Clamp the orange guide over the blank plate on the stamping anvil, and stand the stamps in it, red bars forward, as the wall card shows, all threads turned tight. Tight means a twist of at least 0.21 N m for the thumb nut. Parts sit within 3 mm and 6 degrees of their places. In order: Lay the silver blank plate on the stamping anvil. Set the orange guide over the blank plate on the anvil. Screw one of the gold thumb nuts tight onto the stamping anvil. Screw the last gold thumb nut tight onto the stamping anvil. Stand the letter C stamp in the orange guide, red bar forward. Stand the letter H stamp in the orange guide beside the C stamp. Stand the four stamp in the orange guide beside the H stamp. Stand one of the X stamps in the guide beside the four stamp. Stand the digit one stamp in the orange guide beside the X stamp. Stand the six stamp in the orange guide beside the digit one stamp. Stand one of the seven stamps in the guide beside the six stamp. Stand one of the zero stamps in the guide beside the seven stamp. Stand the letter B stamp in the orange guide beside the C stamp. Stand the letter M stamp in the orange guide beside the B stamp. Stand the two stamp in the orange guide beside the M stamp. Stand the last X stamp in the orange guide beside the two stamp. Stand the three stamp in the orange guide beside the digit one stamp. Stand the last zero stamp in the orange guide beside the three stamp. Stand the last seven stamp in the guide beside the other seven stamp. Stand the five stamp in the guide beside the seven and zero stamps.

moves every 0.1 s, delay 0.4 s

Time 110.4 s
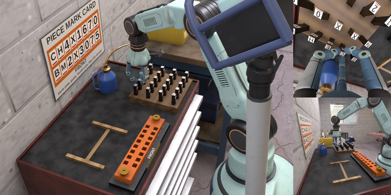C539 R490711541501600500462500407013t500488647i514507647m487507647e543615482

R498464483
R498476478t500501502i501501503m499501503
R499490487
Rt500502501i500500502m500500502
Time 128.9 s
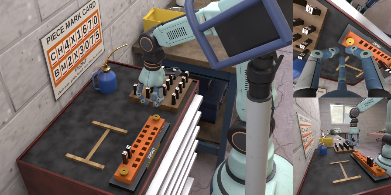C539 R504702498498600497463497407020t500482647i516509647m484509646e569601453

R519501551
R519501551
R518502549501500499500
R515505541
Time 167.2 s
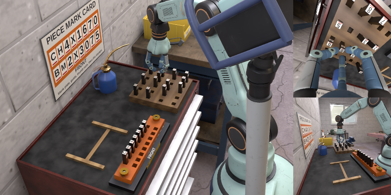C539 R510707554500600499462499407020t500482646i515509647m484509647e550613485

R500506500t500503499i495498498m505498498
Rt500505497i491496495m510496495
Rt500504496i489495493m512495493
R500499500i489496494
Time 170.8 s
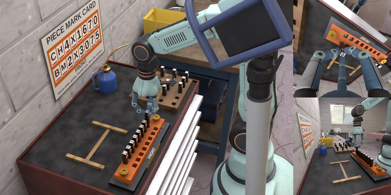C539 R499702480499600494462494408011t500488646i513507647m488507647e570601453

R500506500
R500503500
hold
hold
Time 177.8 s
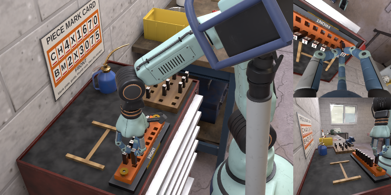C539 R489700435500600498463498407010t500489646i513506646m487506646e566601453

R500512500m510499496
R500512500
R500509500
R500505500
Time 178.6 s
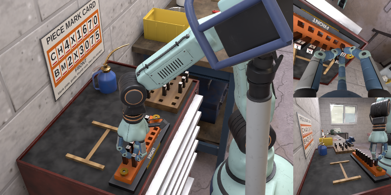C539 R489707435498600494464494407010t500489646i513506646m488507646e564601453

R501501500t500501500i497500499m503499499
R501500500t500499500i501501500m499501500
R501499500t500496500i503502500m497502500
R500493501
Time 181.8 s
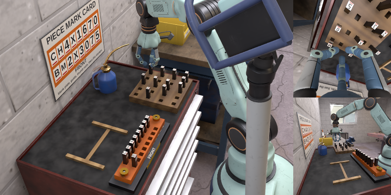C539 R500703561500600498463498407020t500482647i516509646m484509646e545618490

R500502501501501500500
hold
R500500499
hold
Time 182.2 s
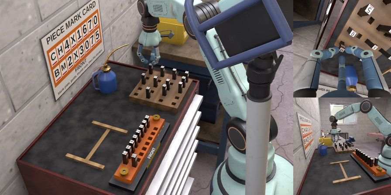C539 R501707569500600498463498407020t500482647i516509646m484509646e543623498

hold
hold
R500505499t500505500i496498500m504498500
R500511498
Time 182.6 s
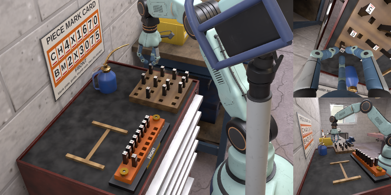C539 R501707569500600499462499408020t500482647i516509646m484509646e543623497

R500511499t500505500
R500508500t500501500i496498500m504498500
Rt500502499i496498498m504498498
Rt500505497i492496496m508496496
Rt500506497i492496495m509496495
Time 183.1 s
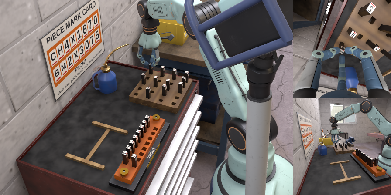C539 R501710568500600499462499407015t500485647i514508646m486507646e543623497

R500499500
R500490500m508497496
R500478500t500504498
R500464500
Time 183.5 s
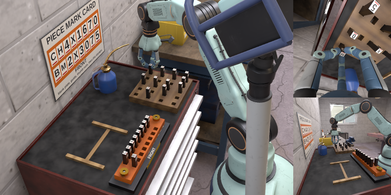C539 R501712568500600499462499407012t500487646i513507647m487506647e543623498

R500455498
R499456487
R498465475
R496480460
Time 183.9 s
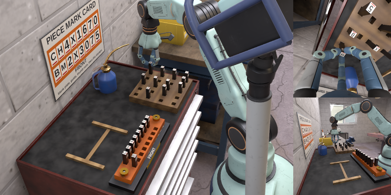C539 R501707568500600499462499407011t500488646i513506646m487506646e544622497

R495491449
R495497444
R495499444
R495500444499499500500
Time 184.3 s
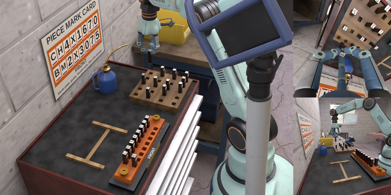C539 R500690563500600499462499408011t500488646i513506646m487506646e546617490

R495500445
R494500444i492498497
R494500444
R495499444
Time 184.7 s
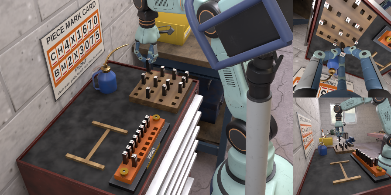C539 R499687539500600500462500407011t500488646i513506646m487506646e552608474

R494499444
R494500445498500500500
R494500444
R494500444
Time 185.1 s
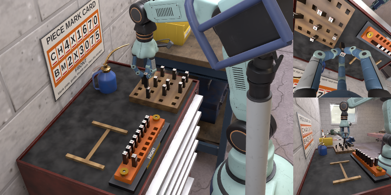C539 R497688515500600500463500407011t500488646i513507646m487506646e560603460

R495500443i492497496m509498496
R495500444498500501500
R494500444
R493500444
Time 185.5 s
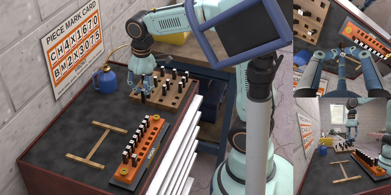C539 R495688490501600499463499407011t500488646i513507646m487506646e569601453

R493501445
R495505450
R496511459
R497521474
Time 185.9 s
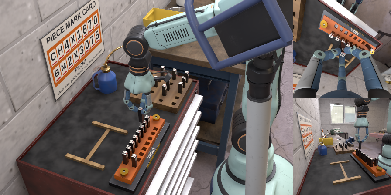C539 R494688465500600499463499407011t500488646i513507646m487506646e576600452

R497528487
R498524495
R499515499499499500500
R500507500i491498496
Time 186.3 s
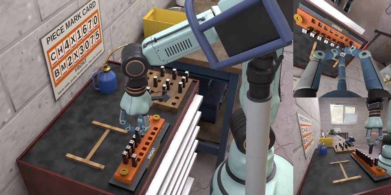C539 R492690444500600499463499407011t500488646i513507646m487506646e574600454

hold
hold
hold
hold
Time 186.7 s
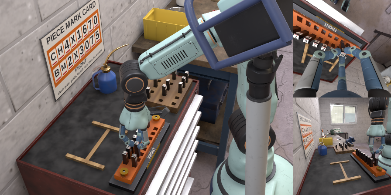C539 R491700441500600498464498407011t500488646i513507646m487506646e569601454

R501501501497501501500
R501504501495501502500
R501507500
R500510500
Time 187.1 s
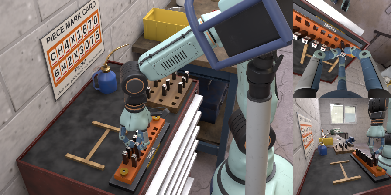C539 R491700441500600497464498407011t500488646i513507646m487506646e569601454

R500512500
R500511500
R501508500
R500505500
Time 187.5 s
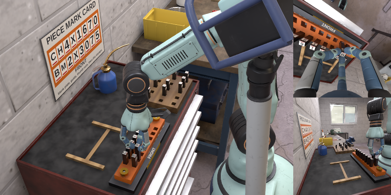C539 R492703441498600493463493407011t500488645i513507646m487506646e570601454

hold
R500501500
hold
hold
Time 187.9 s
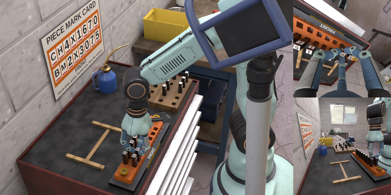C539 R492707441499600493463493407011t500488645i513507646m487506646e567601453

Rt500502499i493498497m507498497
R501500500t500501500i498499499m502499499
Rt500499500i501501500m499501500
R501498500t500497500i503502500m497502500
R501492501t500497500
R501486506
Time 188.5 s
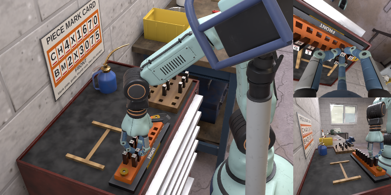C539 R492708441498600493463493407011t500488645i513507646m487507646e567601453

R504487519t500498500i501500500
R508492534t500498500
R512497545501501500500t500497500
R515500552t500498501
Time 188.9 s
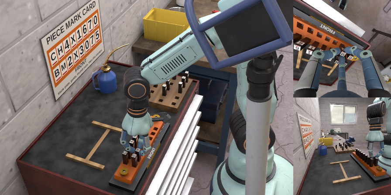C539 R492706441499600493463493407016t500486646i515509646m485508646e568601453

R516501554502500499500
R515501555503500499500t500499501i500501500
R515501555503500499500
R516501555503500499500
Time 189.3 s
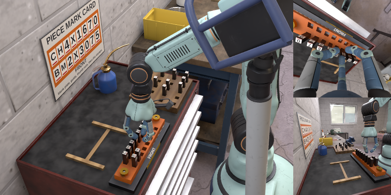C539 R495702454498600493462493408019t500484646i516509646m484508646e573600453

R515500555
R515500556503500499500m500501500
R516501555503501499500
R516501555503501499500
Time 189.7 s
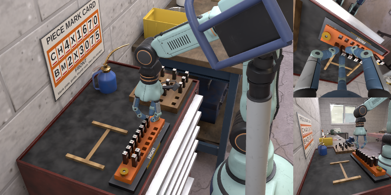C539 R501702478499600494462494408020t500482647i516509646m484509646e573600451

R515501555503500499500
R514502552
R513505545502500499500
R510508536
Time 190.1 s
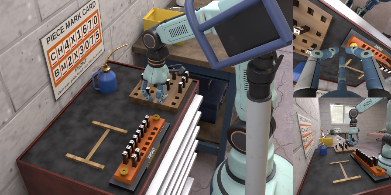C539 R507702502499600496462496408021t500482647i516509646m484509646e568601454

R506510523
R503510510
R501506503
hold
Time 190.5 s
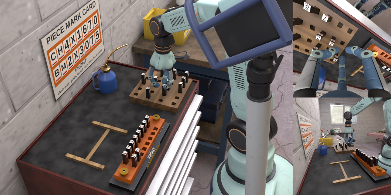C539 R513703524500600498462498408021t500482647i516509646m484509646e561603463

hold
hold
hold
R500506500t500506500i496498500m504497500
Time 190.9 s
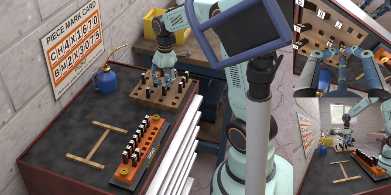C539 R515707530500600499462499408021t500482647i516509646m484509646e559604467

R500512500
R500512500t500506500i496498500
R499508500t500506500i496497500m505498500
Rt500503499i496498498m505498498
R500502500t500505497i491496495m509496495
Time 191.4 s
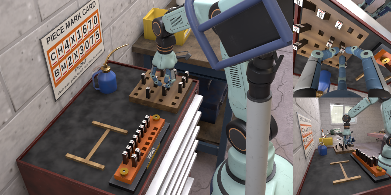C539 R515709530500600499462499408017t500484647i515509646m486508647e558605468

Ri490496494m510496494
R500499500t500504497
R500490500
R500479500i491497496m509498496
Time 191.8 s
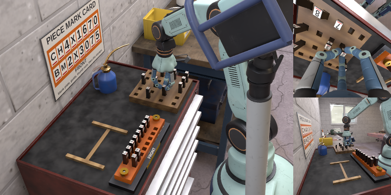C539 R515712530500600499462499408011t500489647i513507647m487506647e557605469

R500466500
R499457497i491498496
R497457489
R494464478
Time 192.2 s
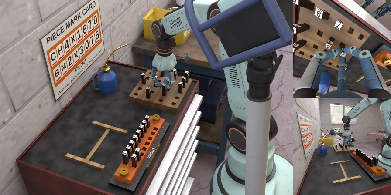C539 R515709530500600499462499408010t500490646i513507646m488506646e558605468

R490477465
R487490454t500503499
R486497449i490498496
R486499447
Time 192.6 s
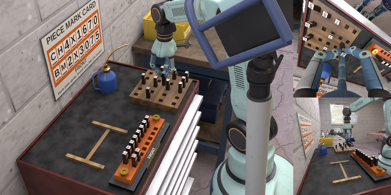C539 R514692527500600500462500408010t500490646i513507646m488506646e562603462

R486500447498500501500
R485501448
R485501448i490497495m510498495
R485500446498499500500t500502498
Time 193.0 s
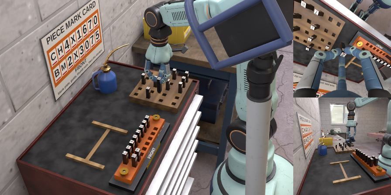C539 R509687507500600500462500408010t500490646i513507646m488506646e570601452

R485500446
R485500446t500502499i490498496
R485501447m510499496
R486502449
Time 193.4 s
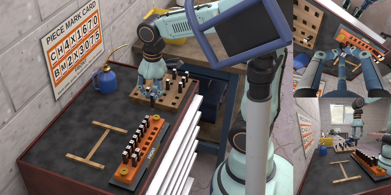C539 R503687484500600500462500408010t500490646i513507646m488507646e578600449

R487507454498500501500t500502499
R489513462i490498495
R493522477498500500500
R496528490
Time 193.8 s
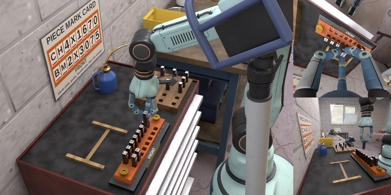C539 R498687461500600499463499407010t500490646i513508646m488507646e580600452

R499523497
R500514499t500501500
R501507500
hold
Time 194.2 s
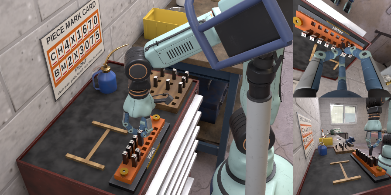C539 R494695447500600498463498407010t500490645i513508646m488507646e575600454

hold
hold
hold
R500502501499499501500
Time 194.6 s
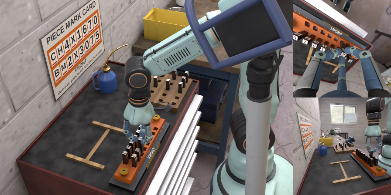C539 R494700447500600497462498407011t500489646i513508646m488507646e572600454

R501505502499498502500
R501508501
R500510500
R500512500
R500511500
R500508500
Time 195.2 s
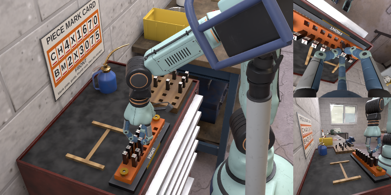C539 R494701447499600496464496407011t500489646i513508646m488507646e573600454

R500505500
Rm510498495
R500501500
hold
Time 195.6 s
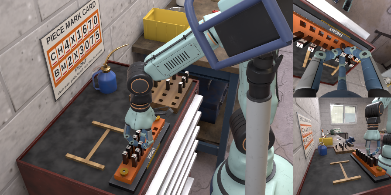C539 R494706447498600496464496407011t500490646i513508646m488507646e570601454

hold
R500500500500499500500t500501500i492498497m508499497
R501500500t500501500i497499499m503500499
Rt500499500i501501500m499501500
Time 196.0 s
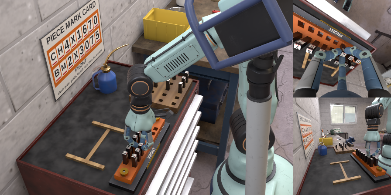C539 R494708447498600496464496407011t500490646i513508646m488507646e570601454

R501498500t500496500i503502500m497502500
R500492501m497502500
R500486505
R501487517t500496500m499500500
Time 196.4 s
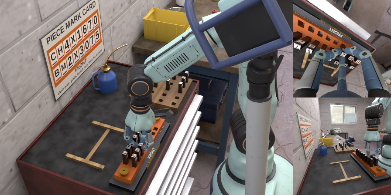C539 R494708447498600496465496406011t500489646i513508646m488507646e570601454

R504492530i499500500
R506497542t500497500i499499500
R507499550501501499500
R507500554
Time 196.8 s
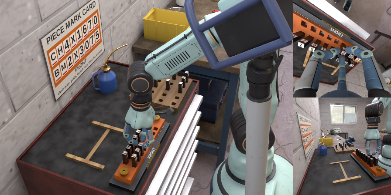C539 R494704449498600496465496406018t500486646i516510646m484509646e573600453

R507501554
R508501555502501500500i501500500
R508501554
R508500555502500499500
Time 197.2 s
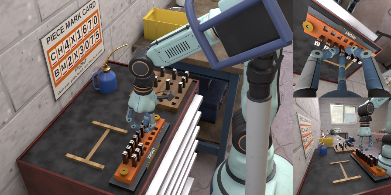C539 R496702465498600496464495407020t500482646i515509646m484509646e573600453

R508501554502500499500
R507501554502501499500
R507501554
R508501553502500499500
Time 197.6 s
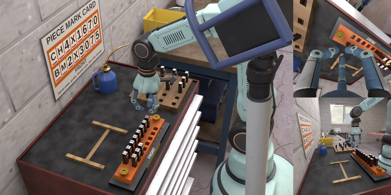C539 R499702489498600496463496407020t500482646i516509646m484509646e568601454

R508501554502500499500
R507501554
R507502551
R506505542
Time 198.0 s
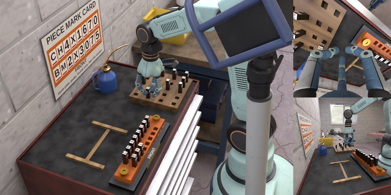C539 R502702512499600497463497407020t500482646i516509646m484509646e560603461

R504508533
R502510520
R501509509
R501506503
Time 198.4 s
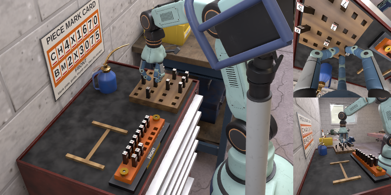C539 R505703535500600498463498407020t500482646i516509646m484509646e554607472

R500502501
hold
hold
hold
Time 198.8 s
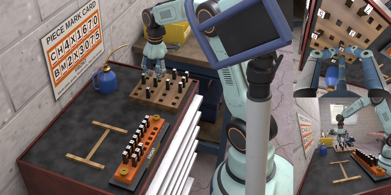C539 R506707545500600498463498407020t500482646i516509646m484509646e551610479

R500506500501501500500t500504500i496498500m504498500
R500511500
R500511500501501500500t500504500i496498500m504498500
R500508500t500504500i496498500m504498500
R500505500t500504500i500501500m500501500
